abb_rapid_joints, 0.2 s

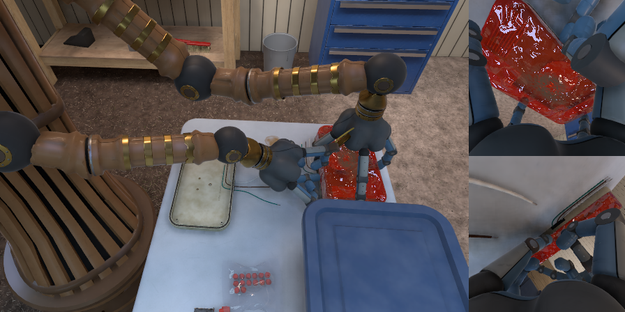R joints -49 48 -25 35 12 -29 9, 614 587 21, 41 68 -61, 31 52 79, 11, tips 0 3 176, 34 0 132, 0 34 132, -34 0 132. L joints 43 38 -10 70 7 -107 12, 648 677 40, 1 0 -100, -70 -71 -1, 139, tips 0 79 179, 140 -2 163, -1 -80 179, -140 -1 162. Torso joints 333. Camera 865 116 707, -50 40 -77, 64 77 -2
T_ROB_R: MoveAbsJ [-48.7,48.3,-25.4,35.1,12.0,-28.7,8.5], vmax, fine, tool0;
T_ROB_R: g_MoveTo 11.3;
T_ROB_R: Set_thumb [0.0,3.4,176.5];
T_ROB_R: Set_index [34.2,0.3,132.4];
T_ROB_R: Set_middle [0.2,34.3,132.3];
T_ROB_R: Set_ring [-34.2,0.0,132.4];
T_ROB_L: MoveAbsJ [43.5,37.7,-10.1,70.5,6.6,-107.0,12.0], vmax, fine, tool0;
T_ROB_L: g_MoveTo 139.4;
T_ROB_L: Set_thumb [0.0,78.8,179.1];
T_ROB_L: Set_index [139.7,-2.0,162.7];
T_ROB_L: Set_middle [-0.6,-80.2,179.1];
T_ROB_L: Set_ring [-140.4,-0.7,162.0];
Set_torso [332.9];

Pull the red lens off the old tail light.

T_ROB_R: MoveAbsJ [-49.2,49.0,-25.4,32.5,12.8,-27.1,8.0], vmax, fine, tool0;
T_ROB_R: g_MoveTo 23.0;
T_ROB_R: Set_thumb [0.0,-7.7,182.7];
T_ROB_R: Set_index [34.3,0.3,132.4];
T_ROB_R: Set_middle [0.2,34.4,132.2];
T_ROB_R: Set_ring [-34.3,0.0,132.3];
T_ROB_L: MoveAbsJ [43.5,37.6,-10.4,70.5,6.4,-107.1,11.6], vmax, fine, tool0;
T_ROB_L: g_MoveTo 124.5;
T_ROB_L: Set_thumb [0.0,55.9,177.0];
T_ROB_L: Set_index [132.1,-0.2,168.3];
T_ROB_L: Set_middle [0.1,-42.1,173.9];
T_ROB_L: Set_ring [-132.7,-0.1,167.8];
